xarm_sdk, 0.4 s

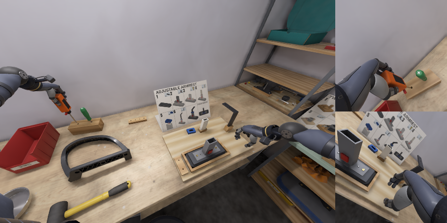R 537 -349 120, 0 0 -100, 86 50 0, 38, tips 15 20 124, 24 73 126, 6 74 125, -10 40 66, -21 39 60. L 577 690 264, -1 2 -100, -95 -31 0, 36, tips 15 -20 124, 21 -71 126, 5 -70 125, -12 -69 121, -28 -67 109. Base. Head 7 41. Camera 134 12 645, 75 10 -66, 13 -99 0
right.set_servo_cartesian([537.1, -349.1, 119.7, -179.9, 0.2, 120.1])
right.set_gripper_position(338)
right.move_thumb(15.2, 20.4, 124.3)
right.move_index(23.9, 73.3, 125.6)
right.move_middle(6.1, 73.6, 125.3)
right.move_ring(-9.8, 39.9, 66.3)
right.move_little(-21.4, 39.2, 60.1)
left.set_servo_cartesian([577.2, 689.6, 264.3, 180.0, 1.4, -71.9])
left.set_gripper_position(315)
left.move_thumb(15.3, -20.0, 124.5)
left.move_index(20.7, -70.6, 125.5)
left.move_middle(4.7, -70.4, 125.2)
left.move_ring(-12.4, -69.4, 121.5)
left.move_little(-27.9, -67.0, 109.2)
base.move(0.0, 0.0, 0.0)
head.move(7.4, 41.2)

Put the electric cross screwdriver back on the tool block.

right.set_servo_cartesian([536.7, -349.5, 119.8, -179.9, 0.2, 120.1])
right.set_gripper_position(335)
right.move_thumb(15.1, 20.9, 124.3)
right.move_index(23.9, 73.7, 125.5)
right.move_middle(6.9, 73.5, 125.2)
right.move_ring(-9.9, 39.9, 66.4)
right.move_little(-21.2, 39.2, 60.2)
left.set_servo_cartesian([579.4, 687.8, 257.6, 180.0, 1.4, -71.9])
left.set_gripper_position(179)
left.move_thumb(17.2, -64.1, 107.3)
left.move_index(20.9, -46.0, 117.5)
left.move_middle(4.7, -58.1, 120.5)
left.move_ring(-11.7, -63.7, 120.1)
left.move_little(-27.9, -66.9, 109.2)
base.move(-0.1, 0.0, 0.0)
